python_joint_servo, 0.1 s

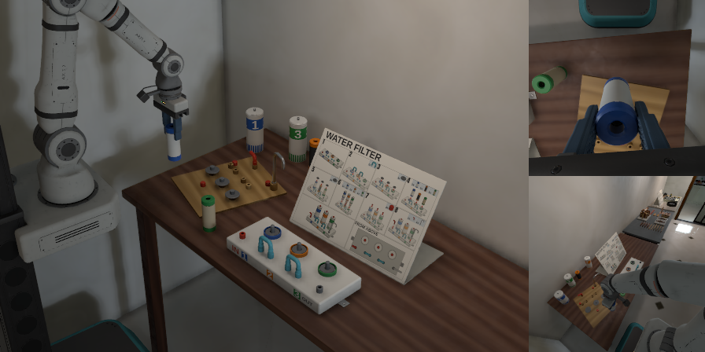R joints 2 4 135 0 41 -7, 395 -9 264, -1 0 -100, -9 100 0, 39. Torso joints 538. Base. Camera -562 -1768 1375, 50 68 -54, 81 -59 0
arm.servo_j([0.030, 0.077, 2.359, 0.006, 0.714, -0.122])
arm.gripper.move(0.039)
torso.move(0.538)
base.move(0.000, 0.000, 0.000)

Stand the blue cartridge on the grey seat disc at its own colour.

arm.servo_j([0.102, 0.067, 2.306, 0.004, 0.780, -0.193])
arm.gripper.move(0.000)
